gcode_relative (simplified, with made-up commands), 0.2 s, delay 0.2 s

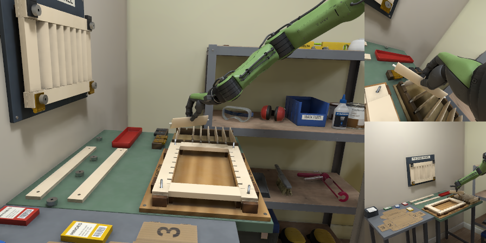R 221 -712 127, -9 -41 -91, -25 -87 42, 0, tips 15 39 124, 23 55 125, 6 54 125, -10 43 56. Base. Camera 1094 -77 364, -77 -60 -23, -62 78 4

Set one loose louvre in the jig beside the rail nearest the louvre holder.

G91 G1 X14.9 Y22.5 Z0.6 A1.8 B-1.3 C-7.4 S0.0
